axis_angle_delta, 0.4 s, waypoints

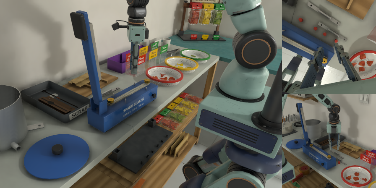R 467 -29 916, 0 0 -100, 69 -73 0, 37. Base. Camera -65 735 1307, 47 -74 -49, -82 -57 7

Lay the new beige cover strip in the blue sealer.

position: 5.9 1.3 0.0; rotation: 0.01 0.00 1.00 49.3
base: 0.0 0.0 0.0
